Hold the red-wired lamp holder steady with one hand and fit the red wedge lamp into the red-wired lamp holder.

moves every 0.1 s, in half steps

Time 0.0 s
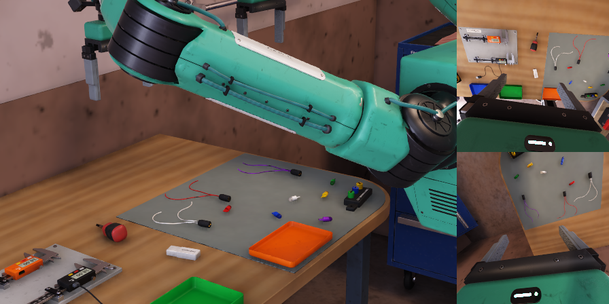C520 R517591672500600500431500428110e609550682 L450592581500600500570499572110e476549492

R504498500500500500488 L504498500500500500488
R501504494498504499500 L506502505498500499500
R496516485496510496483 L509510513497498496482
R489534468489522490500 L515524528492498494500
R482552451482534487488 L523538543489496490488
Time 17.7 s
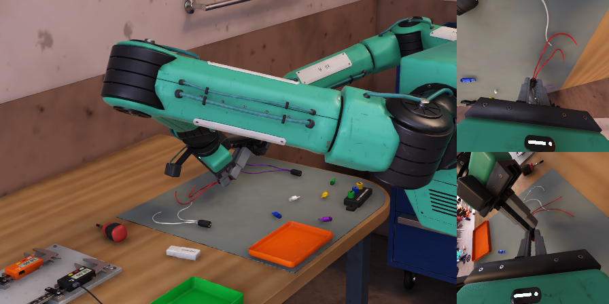C520 R497654634456563436442534574009e608594692 L494656632525581554441468575013e467570520

hold
hold
hold
hold
hold
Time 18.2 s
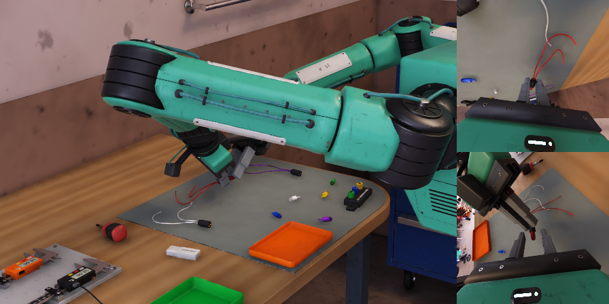C520 R497654635456563436443535574034e608594692 L494656632525581554441468575013e467570520

hold
hold
R507496504
R513494509
R525488522 L503498499500504500500
R539480533 L503498499498508499500
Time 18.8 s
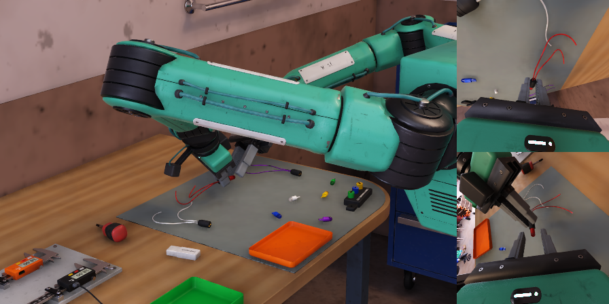C520 R500654637456564436443535574034e611593694 L494656632525581553442468575013e467570520

R548472542 L503498499497518496500
R553466542 L504498500494530495500
R547462540 L503500499491538495500
R540462531 L503498499489546495500
R529468522 L503498499489550495500e502532550
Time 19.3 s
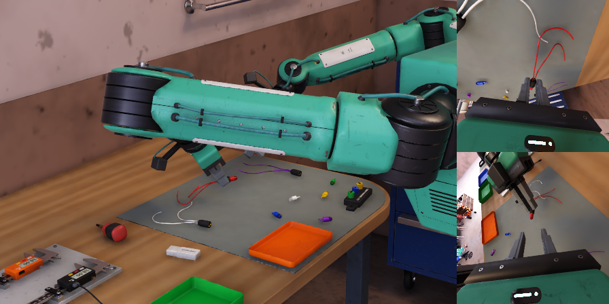C520 R511645647456564437443534574034e625589698 L494656632541582539464475590013e465580522

R521476515 L504498502488552496500
R513484509 L504496502487552498500
L503498499487552498500
L503498499488550501500
L503498499487550503500
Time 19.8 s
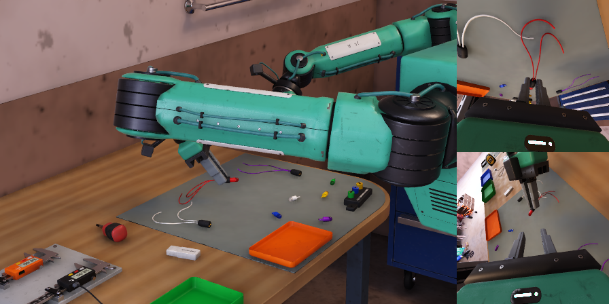C520 R514642650456564436443535574034e629588699 L494656633554584508508485599013e468585538

L502500501487552504500e528502582
L502506501487552504500
L502516501488548505500
L501528498491542504500
R501498498 L501534498493534505500
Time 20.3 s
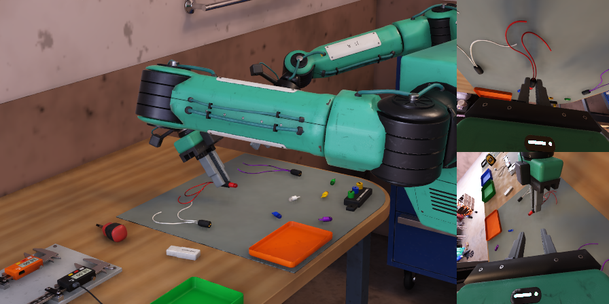C520 R514642650456564436443535574034e629588699 L494660633547585476550496586013e475587556

L501534498496524504500e521518542
L501528498498514504500e515512528
L502520496
L501512498
L501504498500500500500
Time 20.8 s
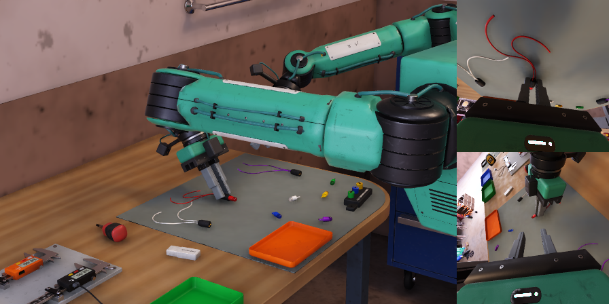C520 R514642650456564436443535574034e629588699 L494666633542585469560499580013e477590561

L501500498
hold
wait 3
L499498497
R499498497
hold
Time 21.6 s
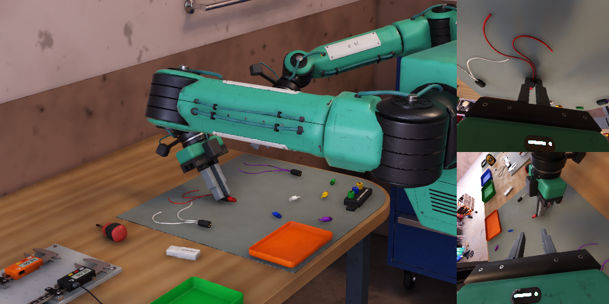C520 R514642650456564436443535574034e629588699 L494667633542585469560499580013e477590561

hold
hold
L502498496500500500519
hold
hold
hold
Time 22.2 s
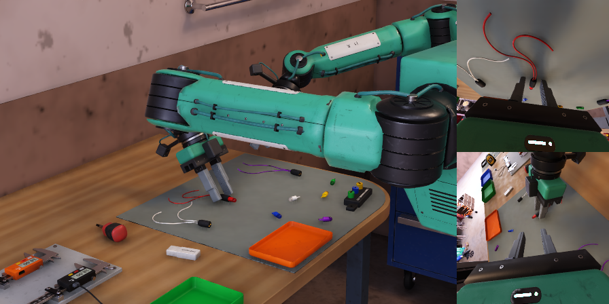C520 R514642650456564436443535574034e628588699 L494667633542585468560500580032e477590561

L498492499501500503500
L497480501504500506500
L494462504508500511500
L490442506514500516500
L487430507517500520500e495444479
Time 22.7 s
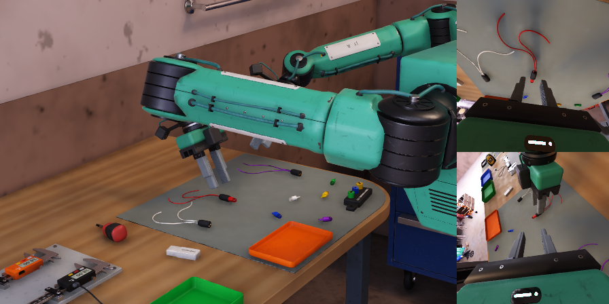C520 R514642650456564436443535574034e628588699 L492658634534591475560499580032e476584558

L487426507516500522500e500436482
L489436508514500521500
L493452505511500514500
L496472503505500507500
L496486500503500504500
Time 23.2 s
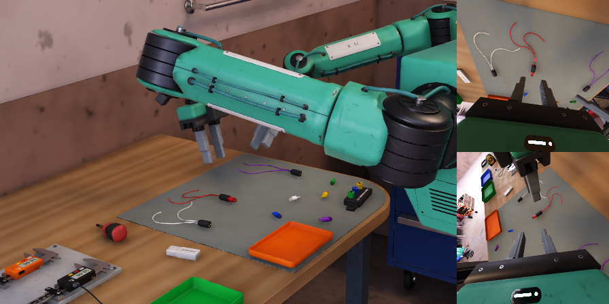C520 R514642650456564436443535574034e628588699 L490646636522596483560500580032e476572554

hold
hold
hold
hold
hold
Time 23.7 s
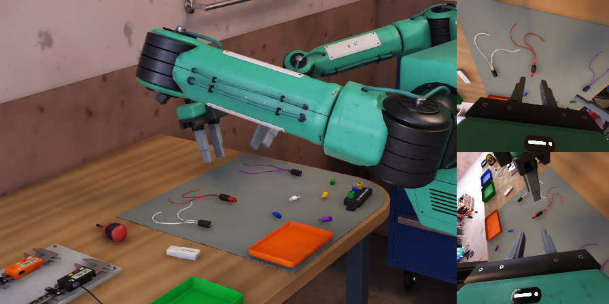C520 R514642650456564436443535574034e628588699 L490646636522596484560500580032e476572554

hold
hold
hold
hold
hold
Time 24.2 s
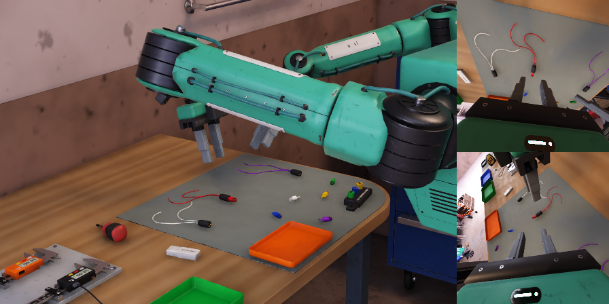C520 R514642650456564436443535574034e628588699 L490646636522596484560500580032e476572554

hold
hold
hold
hold
hold
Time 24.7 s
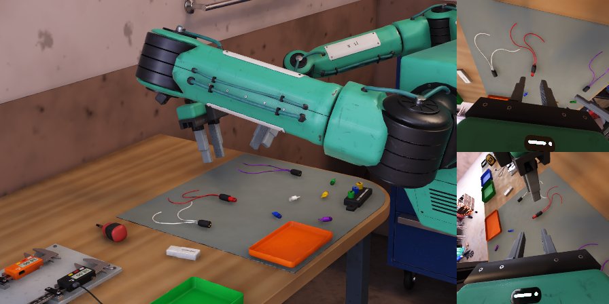C520 R514642650456564436443535574034e628588699 L490646636522596484560500580032e476572554

done
